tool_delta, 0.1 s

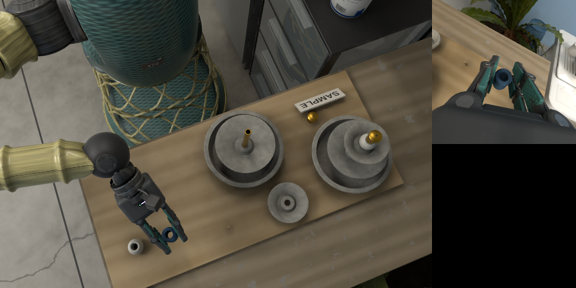R -101 856 28, 47 62 -63, -80 0 -60, 30. Camera 1800, 0 97 26, 100 0 0

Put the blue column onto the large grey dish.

R512452474500500500470
